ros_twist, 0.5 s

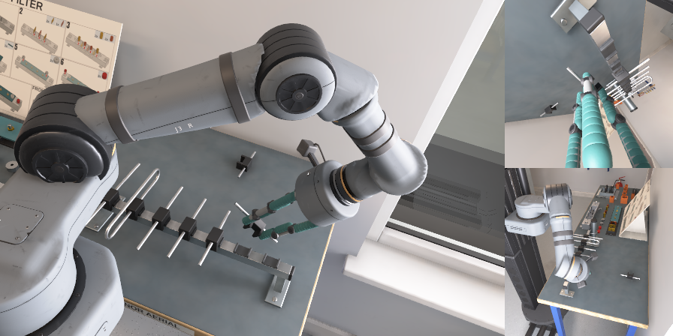R 417 -194 944, -1 62 -79, -100 -5 -2, 37. Base. Camera -102 -303 1586, 70 19 -69, 37 -92 11

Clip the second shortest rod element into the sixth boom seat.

twist: {linear: {x: -0.040, y: -0.004, z: 0.039}, angular: {x: 0.45, y: -0.97, z: 0.96}}
gripper: {position: 0.000}
cmd_vel: {linear: {x: 0.000, y: 0.000}, angular: {z: 0.000}}
